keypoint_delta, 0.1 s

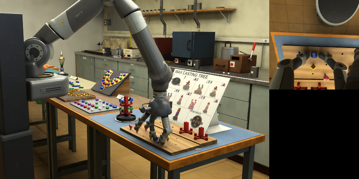R 106 453 1294, 0 100 2, -55 -1 83, 27, tips 0 -26 176, 30 124 157, 0 24 178, -30 125 157. Base. Camera 480, 0 19 98, 100 -1 0

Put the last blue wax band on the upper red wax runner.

R500500500495500508505500493t500505500i500500500m500495500r500500500
